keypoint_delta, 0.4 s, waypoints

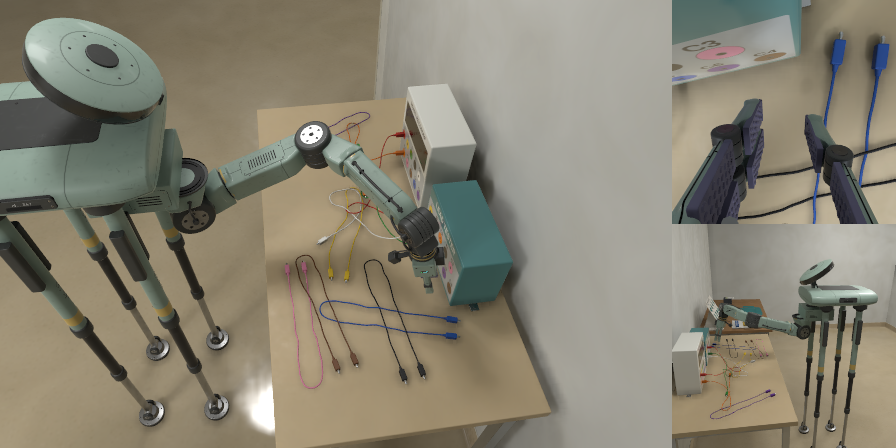R 242 1071 702, 24 97 7, -8 9 -99, 34. Base. Camera 1175, 0 77 64, 100 0 0

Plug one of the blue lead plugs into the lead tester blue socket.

R541538439512497502498502504 B500500500
